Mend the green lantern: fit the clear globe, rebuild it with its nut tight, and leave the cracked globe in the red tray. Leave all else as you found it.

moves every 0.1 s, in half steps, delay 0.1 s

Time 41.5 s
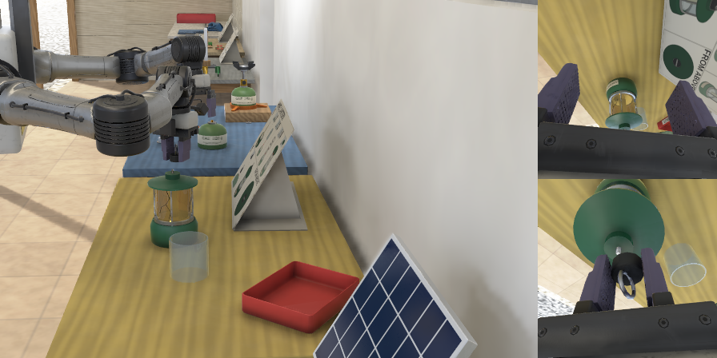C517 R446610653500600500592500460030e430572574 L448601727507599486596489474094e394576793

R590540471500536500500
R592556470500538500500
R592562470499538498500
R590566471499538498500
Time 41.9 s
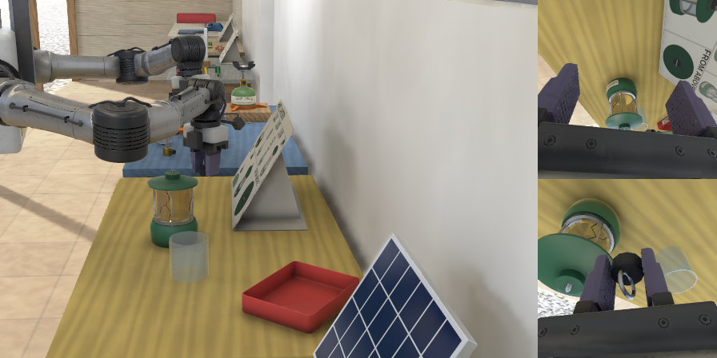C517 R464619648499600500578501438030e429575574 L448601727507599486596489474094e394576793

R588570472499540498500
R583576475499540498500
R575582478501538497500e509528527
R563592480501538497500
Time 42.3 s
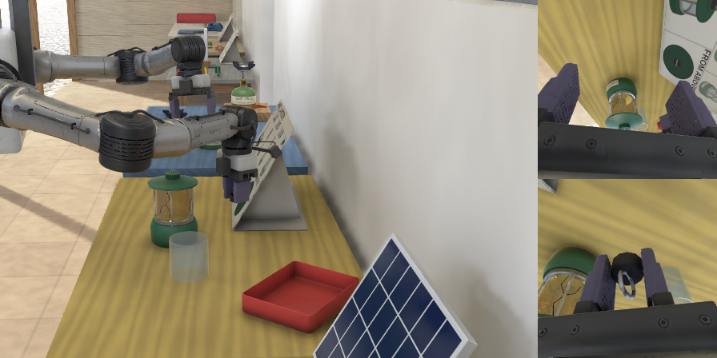C517 R482634642499600500558500418030e431581578 L448601727507599486596489474094e394576793

R551596483499538498500
R533598489499538498500
R520592495499532498500
R511570498502522499500
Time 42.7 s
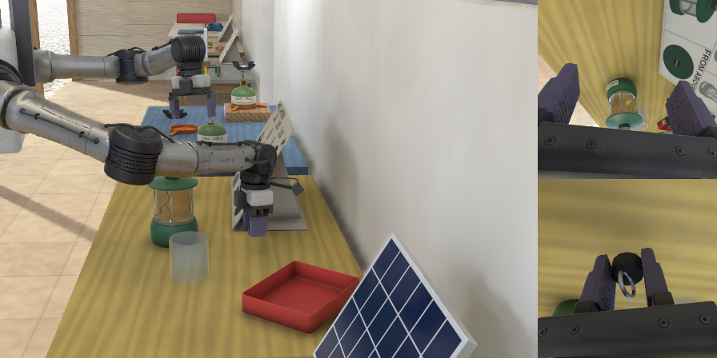C517 R492653639499600500533500406030e433589584 L448601727507599486596489474094e394576793

R504546500
R501522502499504498500
hold
R498502501500500500500
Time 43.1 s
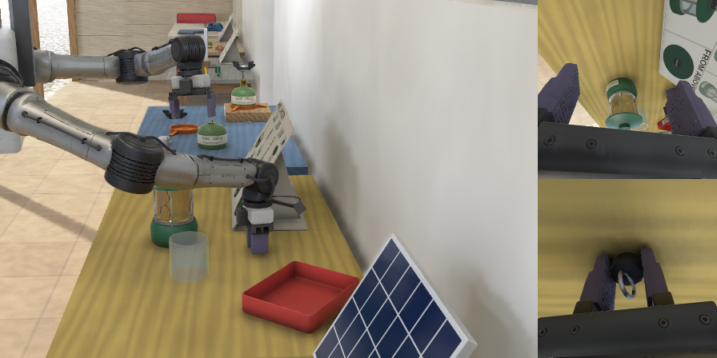C517 R493662638500600500526500403030e432595587 L448601727507599486596489474094e394576793

hold
R499502498500500500518
hold
hold
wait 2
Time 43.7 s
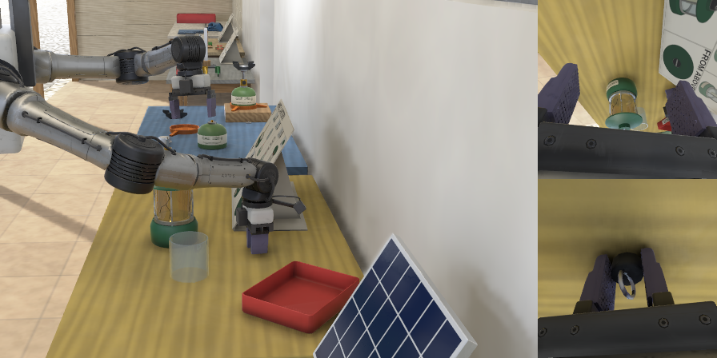C517 R493662638500600500526500404034e432595587 L448601727507599486596489474094e394576793

hold
R501498502
hold
R500494500
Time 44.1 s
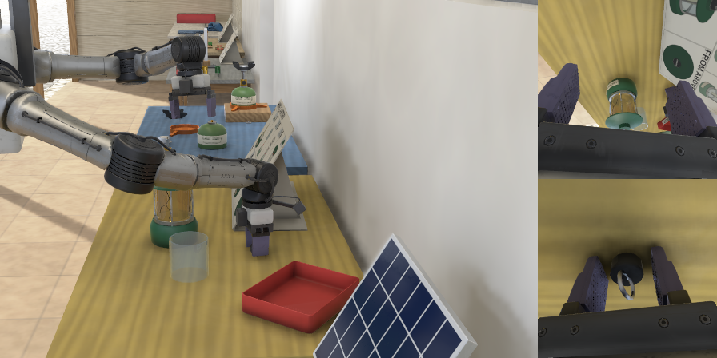C517 R493662638500600500526500404048e432595587 L448601727507599486596489474094e394576793

R500472500
R500444500
R498416501502498496500e502458476
R493402504504498491504e498450466
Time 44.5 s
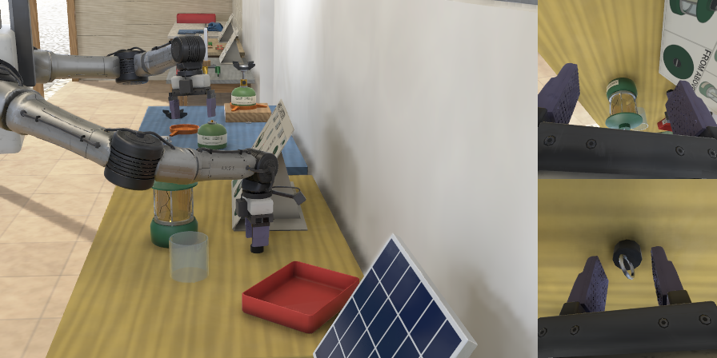C517 R493654639500600500526500404048e432592586 L448601727507599486596489474094e394576793

R479398508504498488500
R462404514503498486500
R444416520505496485500
R430426524505496485500
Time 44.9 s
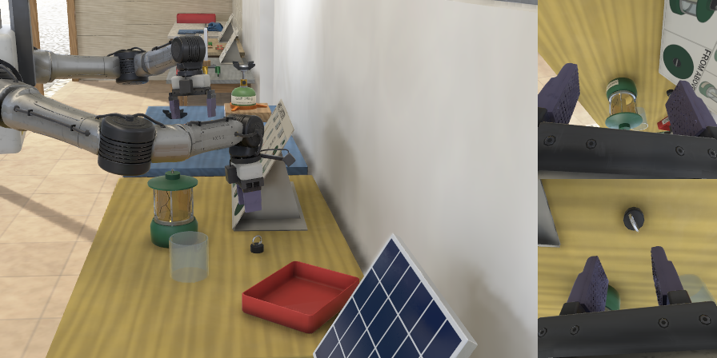C517 R487633641510599503528500404050e431583578 L448601727507599486596489474094e394576793

R419438528505498485500
R414448531505498485500
R408458533505496485500
R408460533505496485500
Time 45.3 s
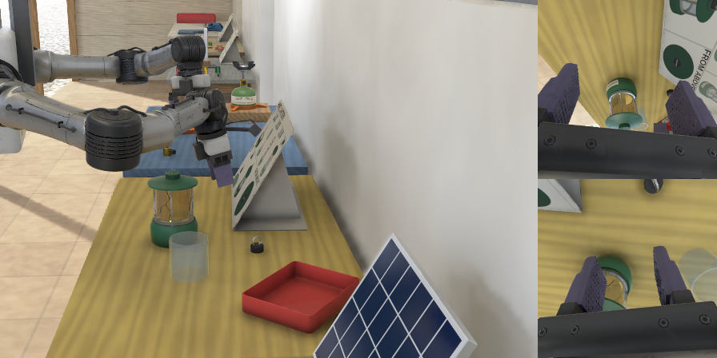C517 R470620647522597507530500405052e427579570 L448601727507599486596489474094e394576793

R406462534505496485500
R408464533506498487500
R419470528504498488500e505488504
R436476522504498491500e507488508
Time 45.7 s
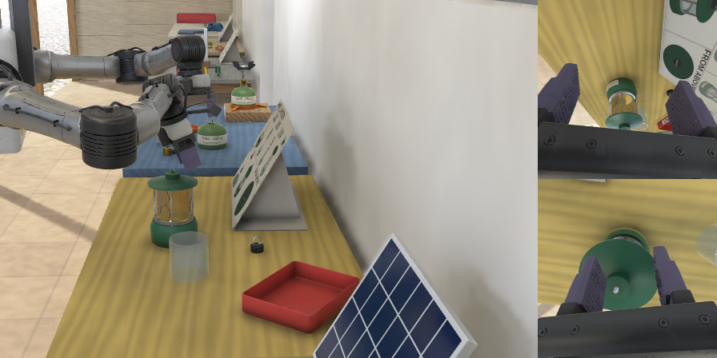C517 R453613653531594510532500405052e425577567 L448601727507599486596489474094e394576793

R464486515
R487494506502498499500
hold
R500502500500500500500
